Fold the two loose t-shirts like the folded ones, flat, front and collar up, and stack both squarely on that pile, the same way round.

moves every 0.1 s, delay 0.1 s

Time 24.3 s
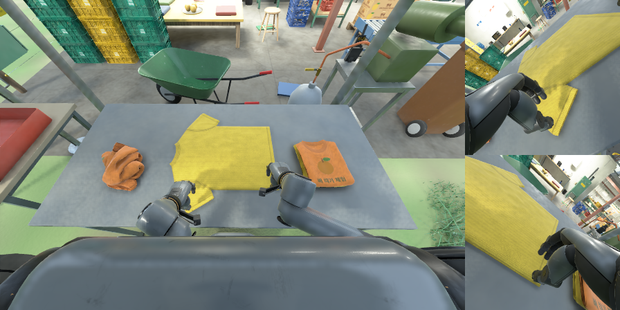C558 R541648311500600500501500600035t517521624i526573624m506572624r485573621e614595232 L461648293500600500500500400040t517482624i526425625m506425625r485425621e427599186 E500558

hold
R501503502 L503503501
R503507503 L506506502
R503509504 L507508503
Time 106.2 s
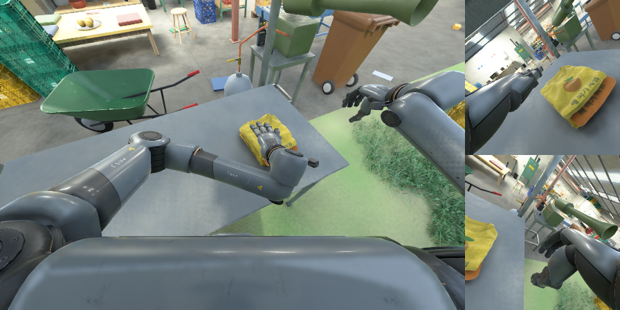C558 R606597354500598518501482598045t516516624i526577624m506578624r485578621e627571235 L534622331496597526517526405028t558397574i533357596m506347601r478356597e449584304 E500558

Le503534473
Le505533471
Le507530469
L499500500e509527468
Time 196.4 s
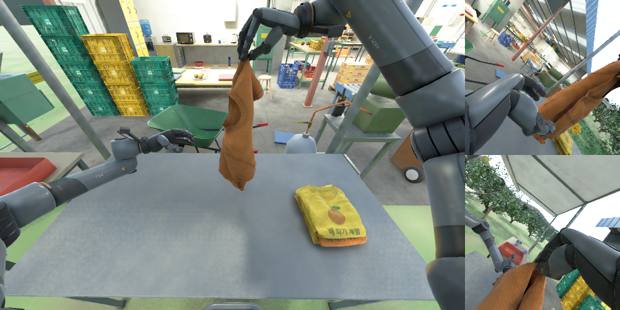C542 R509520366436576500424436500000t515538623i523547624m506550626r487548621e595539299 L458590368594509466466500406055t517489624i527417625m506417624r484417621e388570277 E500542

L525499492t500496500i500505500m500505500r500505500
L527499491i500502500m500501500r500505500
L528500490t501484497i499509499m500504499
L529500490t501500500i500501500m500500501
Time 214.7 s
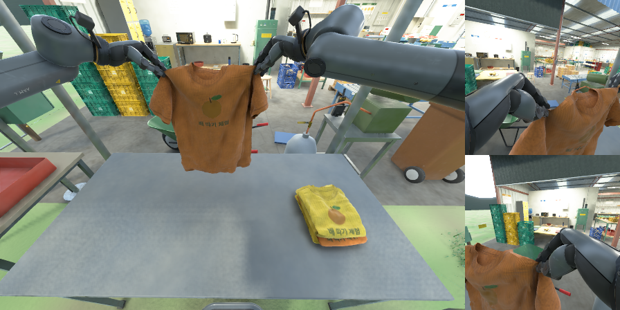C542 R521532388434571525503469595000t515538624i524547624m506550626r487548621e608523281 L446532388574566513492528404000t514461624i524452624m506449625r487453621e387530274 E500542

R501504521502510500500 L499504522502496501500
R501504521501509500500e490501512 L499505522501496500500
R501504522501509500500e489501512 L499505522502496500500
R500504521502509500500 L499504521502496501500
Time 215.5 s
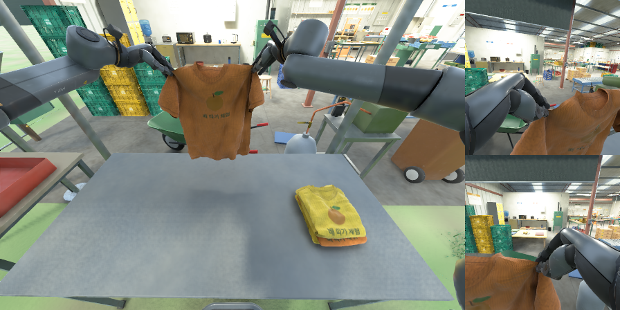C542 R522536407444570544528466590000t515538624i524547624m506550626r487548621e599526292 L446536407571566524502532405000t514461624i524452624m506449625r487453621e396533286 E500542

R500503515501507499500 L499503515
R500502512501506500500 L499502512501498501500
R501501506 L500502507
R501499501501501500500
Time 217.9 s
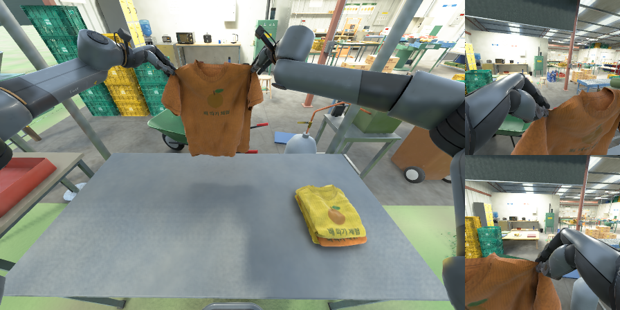C542 R523537413449570550536464586000t515538624i524547624m506550626r487548621e594529297 L445537413569566528506534406000t514461624i524452624m506449625r487453621e400535292 E500542

hold
hold
R500508497 L500509497
R501518495e506505498 L500518494
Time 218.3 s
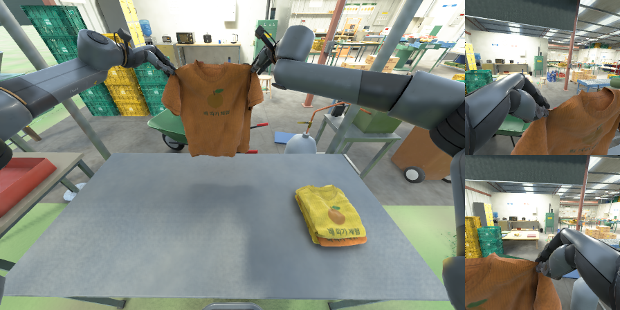C542 R523538413449570550536464586000t515538624i524547624m506550626r487548621e594529297 L445538413569566528506534406000t514461624i524452624m506449625r487453621e400535292 E500542

R501523493 L500522493
R500522491 L500522492
R501523490 L500522490
R501522489 L500522488
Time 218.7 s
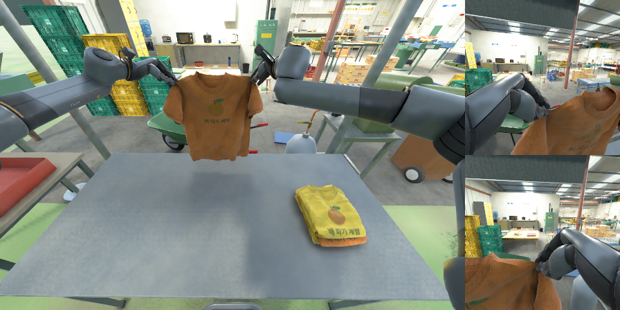C542 R523547410450570550536464586000t515538624i524547624m506550626r487548621e597532296 L445548410569566528506534406000t514461624i524452624m506449625r487453621e396538289 E500542

R501521486 L500521485
R501520483 L499520483500499500500
R500520480500500499500e511505492 L500520480e486500481
R500520477e512504491 L500519476500499501500e486498479
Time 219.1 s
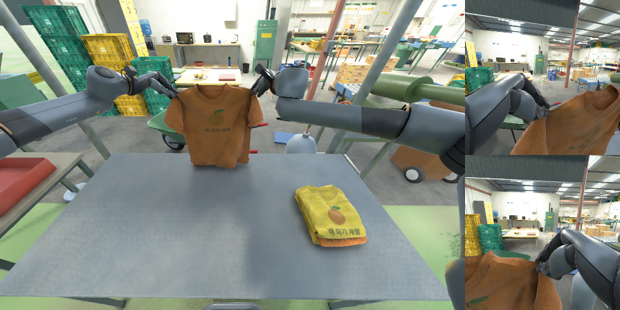C542 R523557403450570550536464586000t515538624i524547624m506550626r487548621e602537294 L445557404569566529507534406000t514461624i524452624m506449625r487453621e390541283 E500542

R500520474e513506490 L500519473e486498477
R500520472 L500519472e486499476
R500520470499500499500 L500521470500500501500
R500520470 L500520469
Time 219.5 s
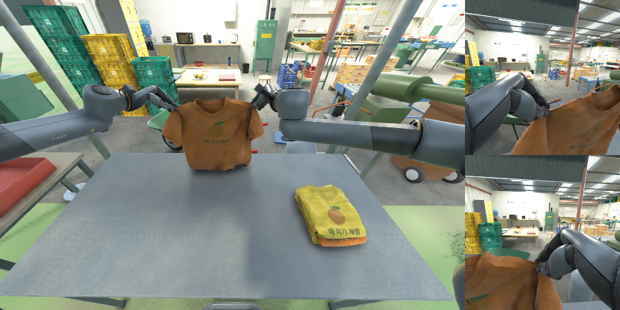C542 R523566392450571550536464586000t515538624i524547624m506550626r487548621e607539289 L444566392568567530507534406000t514461624i524452624m506449625r487453621e384540273 E500542

R500520469500500499500 L500520469501499501500
R500521469 L500521469
R500523470500499499500e509505489 L500522470500500501500
R500524471499499498500 L500523471500500502500
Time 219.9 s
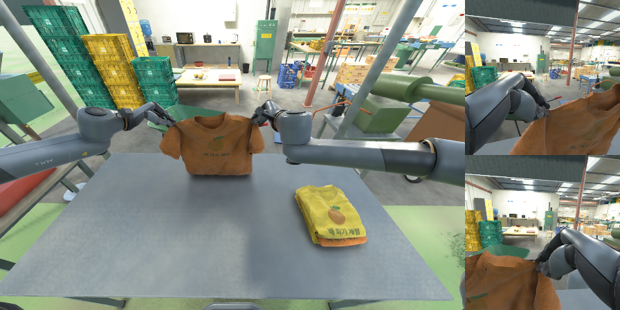C542 R523575378452571551535463586000t515538624i524547624m506550626r487548621e613543284 L444575379566568531508535407000t514461624i524452624m506449625r487453621e379542262 E500542

R500525472 L501524471500499502500
R500526472499499498500 L501525471500499502500
R500526472499499498500 L501527471500500502500
R500526472499499498500 L500527472499500503500
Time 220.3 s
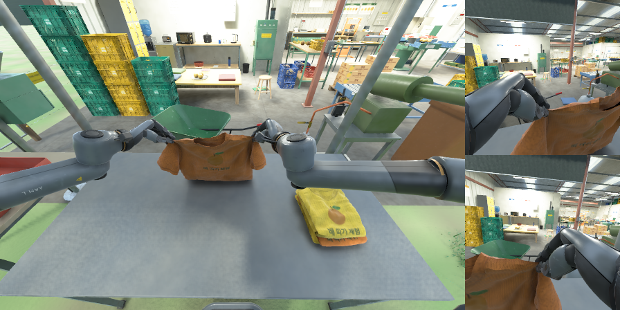C542 R523586366453573549533463587000t515538624i524547624m506550626r487548621e616546280 L444586366564570532508536407000t514461624i524452624m506449625r487453621e375547251 E500542

R500527472499499498500e506508493 L500527472499500503500
R500527472499499498500e505507494 L501527471500500502500
R500527472499499498500 L500528471500500502500
R500527472499499498500 L499527471500499503500
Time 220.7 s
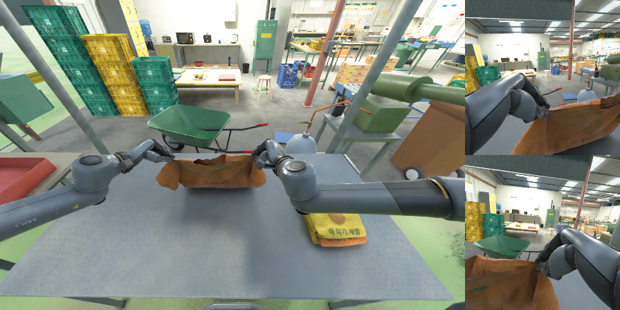C542 R523598353455575548530463588000t515538624i524547624m506550626r487548621e618550276 L444598353561573532507536407000t514461624i524452624m506449625r487453621e374554241 E500542

R500527473499499498500 L500527471500499503500
R500528473499499498500 L501527472500500502500
R500527473499499498500 L501527472500500502500
R500526472499498498500e500512496 L501526472499500503500
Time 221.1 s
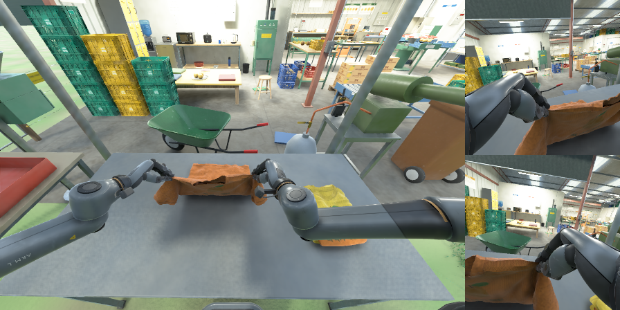C542 R523610341456577546528463589000t515538623i524548624m506550626r487548621e620556274 L444610341557575533507536407000t514461624i524452624m506449625r487453621e374562230 E500542

R500526473499498498500t508540478e501509497 L500526473499500504500
R500526474498498497500 L501526473500500504500
R500526474498498496500 L501525473500499505500
R500525474498498496500 L500524473499500505500e506505479
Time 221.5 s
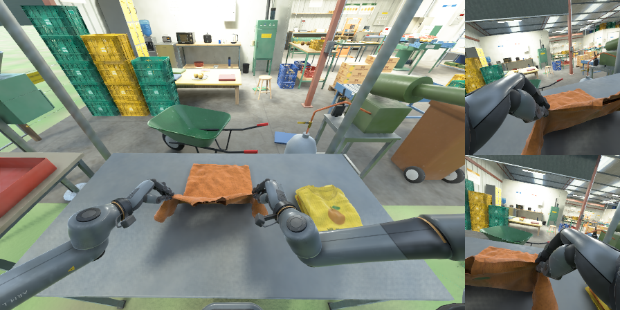C542 R523622329458580544524463590000t515538623i524548624m506550626r487548621e620562272 L444622329552578533505536407000t514461624i524452624m506449625r487453621e376570218 E500542

R500524475498498496500 L500524474499500505500e507505480
R500524475498498496500 L500524475499500505500e509508479
R500524476498498496500 L501523475499500505500e510508478
R500524476498498496500 L501523476499500505500e511509477
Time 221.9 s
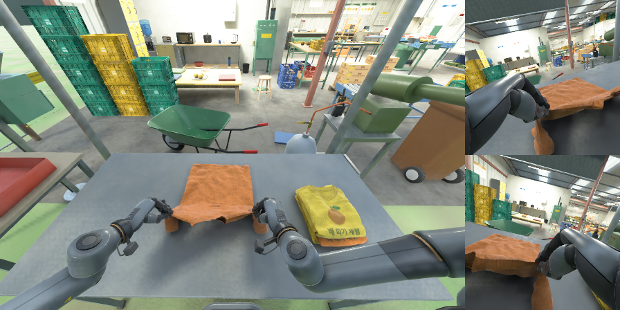C542 R523632317462583540519464591000t515538623i524548624m506550626r487548621e620568271 L444632318546583533503535407000t514461624i524452624m506449625r487453621e380573208 E500542

R500522477498498496500 L501522476499500505500
R500521478498498495500 L501521477499500505500
R499521478498497495500 L501520478499500506500
R499520479498497494500e495512501 L501519478499501506500
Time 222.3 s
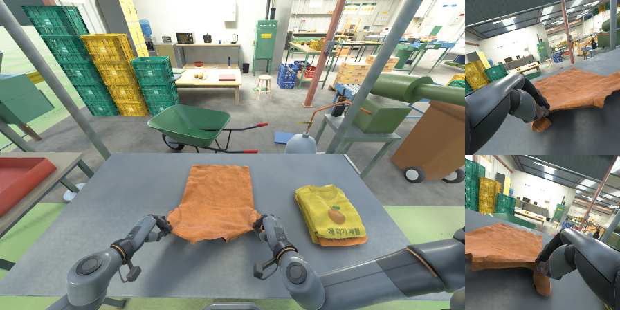C542 R523642307466587537513465593000t515538623i524548624m506550626r487548621e619574270 L444642308539586532500535406000t514460624i524452624m506449625r487453621e386577198 E500542

R500519480497498494500e494511502 L501518479498501506500
R500518481497498494500 L500518480498501506500
R499517482498498494500 L500517481499501506500e506498490
R499516482498498495500 L501515482499501506500e506498491
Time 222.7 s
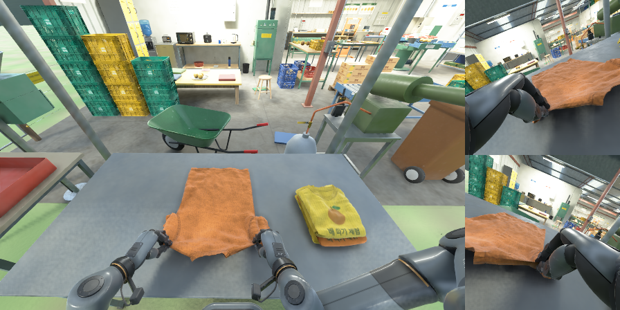C542 R523652297474591533506468594000t515538623i524548624m506550626r487548621e616582270 L444651297530591530496532406000t514460624i524452624m506449625r487453621e391578190 E500542

R500515483498498495500 L501515483498500505500e507500491
R500514486498498495500 L501513485499500504500e508501490
R500509492 L500507490499501503500e505499492
Le502499498
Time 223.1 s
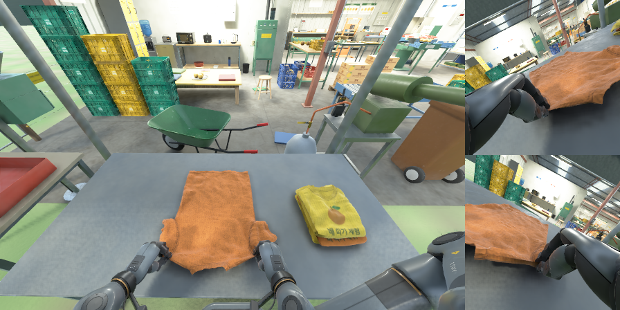C542 R523657292479593530502470595000t515539623i524548624m506550626r487548621e614585269 L444656291524593528493531405000t514460624i524452624m506449625r487453621e394578187 E500542

L500500500500500500500e499499500
hold
hold
L500500500
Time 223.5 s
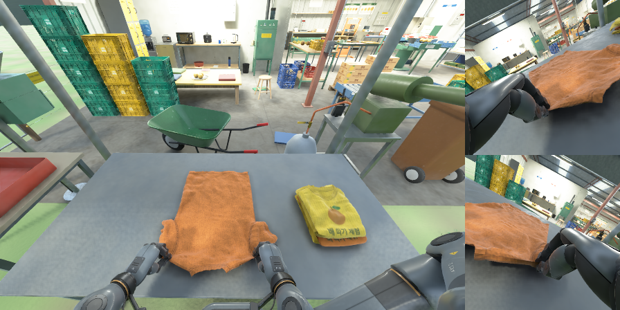C542 R523657291479593530502470595000t515539623i524548624m506550626r487548621e614586269 L444656291524593528493530405000t514460624i524452624m506449625r487453621e394578186 E500542

hold
hold
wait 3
R501502498499499499500 L500502499499500501500
R501504498498499498500 L499504498498501502500
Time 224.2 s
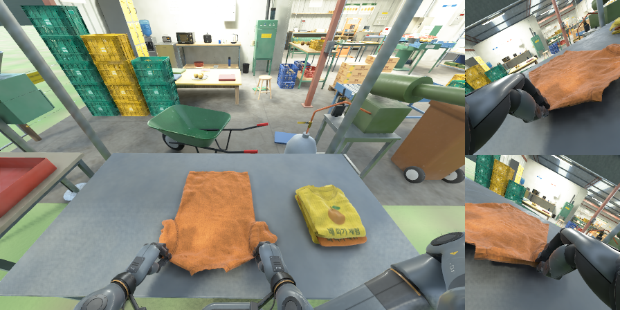C542 R523657291479593530502470595000t515539623i524548624m506550626r487548621e614586269 L444657291524593528493530405000t514460624i524452624m506449625r487453621e394578186 E500542

R500505498497500498500 L499504498497501502500
R500504498497500499500 L499504498497500502500
R500504498497499499500 L500505498497500502500
R501504498497499498500 L500504497498501502500
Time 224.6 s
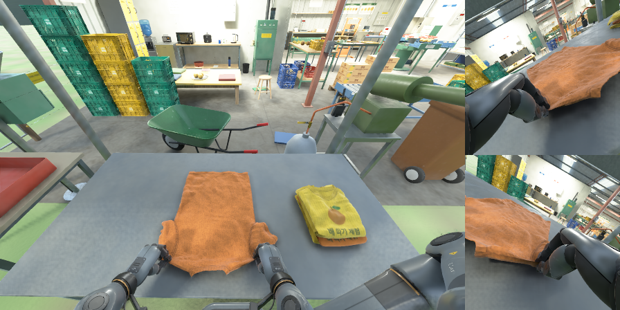C542 R524659290480595526500474597000t515539623i524548624m506550626r487548621e614586269 L444659290521595524491526404000t514460624i524452624m506449626r487453621e389575192 E500542

R501503498 L499503498
L500501499499500500500
L500500500
hold
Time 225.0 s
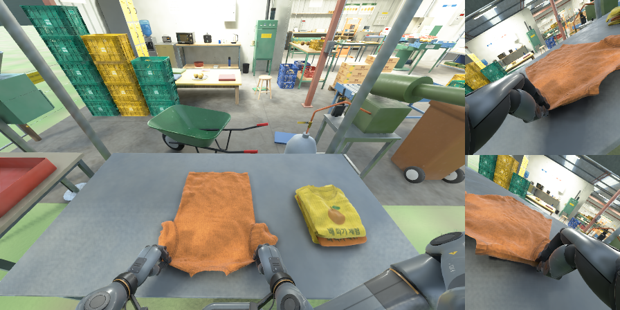C542 R524660290482595524499476597000t515539623i524548624m506550626r487548621e614586269 L444660289521595522490524403000t514460624i524452624m506449626r487453621e386574195 E500542

hold
R501500499t508538480i498479489m500486492r500501500 L500499499t509460478i498522488m500514492r500499500
R501499498499500500500t505523490i499492496m500497496r499508501 L499499497t506476488i499509495m500504496r499491501
R501499497t503497499i501514502m500516501r498520502 L499500497499500500500t503503498i501487501m500487500r498483501
R501499497499499500500t502482500i502523501m500519500r498522500 L499500497t503519500i502477501m500480500r498474501
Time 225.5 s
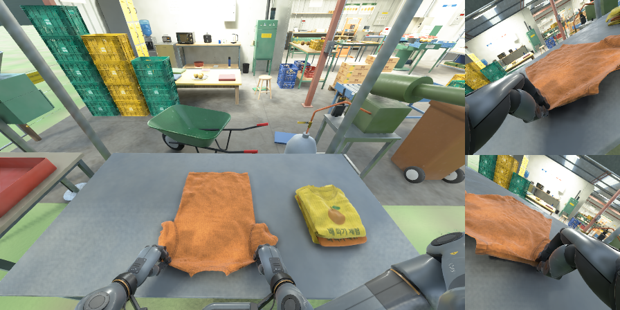C542 R524660289482596523499477597000t515539623i524548624m506551626r487549621e614586269 L443659289521595522490524403000t514460624i524452624m506448625r487451621e387574194 E500542

R501500497t503479501i502523500m500517499r499515499 L499499497499500501500t504522500i502478500m500482499r498483499
R501500498499499500500i502517498m500512498r499508498 L499499497t502520501i502482499m500488499r499490499
R501500497t500493500i501507499m500506499r500504499 L499500497499500500500t500508500i501493499
R502499497i500501500m500503500r500503500 L499499497t499501500i500498500m500499500
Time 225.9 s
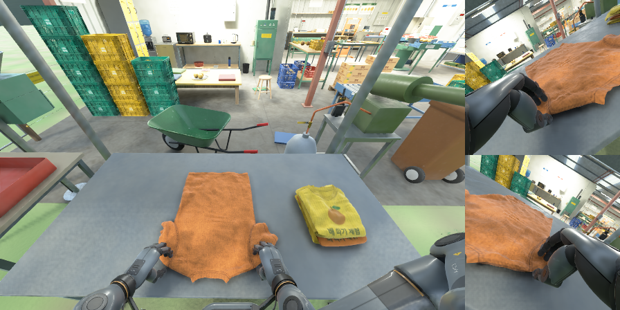C542 R525660288481596521498478598036t517520624i526573624m506572624r485571621e615585268 L443659287520596520490522403036t518480623i526427624m506427624r485428621e386572194 E500542

R502499497499499500500 L499499497499501500500
R502498497 L498498498
R507493499499499500500 L493493499
R513486501500498500500e510478497 L488488500501499500500
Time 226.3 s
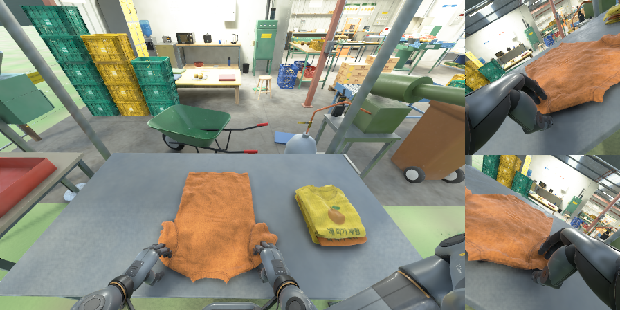C542 R525660287481596520497479598037t517520623i526573625m506573625r485573621e616584268 L442659286520596519490521403036t517480623i526427624m506427624r485427621e385570194 E500542

R518483502500498499500 L484484502502499500500
R521482504500497500500 L482483503
R523483507499497500500 L479484504501499500500
R523486509498497500500 L478485506501498500500
